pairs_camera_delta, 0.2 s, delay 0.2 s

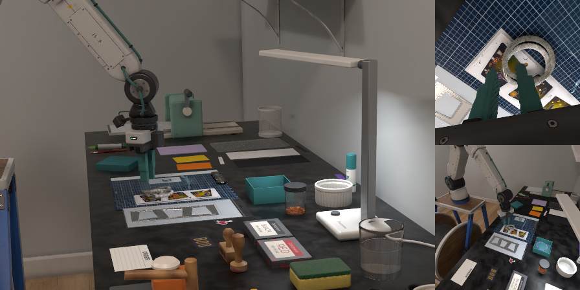R -174 76 1809, 4 98 21, 38 -21 90, 21. Camera 519, -3 -98 -22

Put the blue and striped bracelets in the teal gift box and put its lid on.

position x=+1 y=+6 z=+0 rotation rx=+0.2 ry=+0.3 rz=+0.5
